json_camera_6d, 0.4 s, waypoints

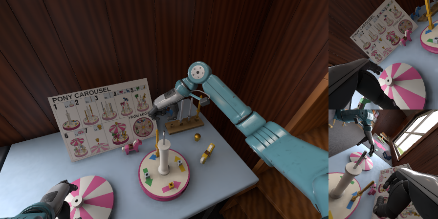R -5 42 585, -10 76 65, -99 1 -17, 14, tips 17 26 106, 17 67 108, 6 44 74. L -273 291 450, 0 75 66, 37 61 -70, 96, tips 15 12 123, 21 -106 124, 4 -106 125. Base. Head -22 41. Camera 638, 0 -75 -66
{"right": {"position": [-0.005, 0.042, 0.585], "rotation": [0.132, 0.653, -0.746, -0.986, 0.011, -0.165], "gripper": 0.014, "thumb": [0.017, 0.026, 0.106], "index": [0.017, 0.067, 0.108], "middle": [0.006, 0.044, 0.074]}, "left": {"position": [-0.273, 0.291, 0.450], "rotation": [0.928, -0.247, 0.280, 0.373, 0.613, -0.696], "gripper": 0.096, "thumb": [0.015, 0.012, 0.123], "index": [0.021, -0.106, 0.124], "middle": [0.004, -0.106, 0.125]}, "base": [0.000, 0.000, 0.000], "head": [-0.382, 0.722]}

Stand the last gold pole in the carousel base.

{"right": {"position": [0.069, -0.011, 0.656], "rotation": [-0.414, 0.599, -0.686, -0.907, -0.336, 0.254], "gripper": 0.014, "thumb": [0.017, 0.026, 0.106], "index": [0.017, 0.067, 0.108], "middle": [0.006, 0.044, 0.074]}, "left": {"position": [-0.273, 0.291, 0.450], "rotation": [0.927, -0.247, 0.281, 0.374, 0.613, -0.696], "gripper": 0.096, "thumb": [0.015, 0.012, 0.123], "index": [0.021, -0.106, 0.124], "middle": [0.004, -0.106, 0.125]}, "base": [0.000, 0.000, 0.000], "head": [-0.381, 0.723]}
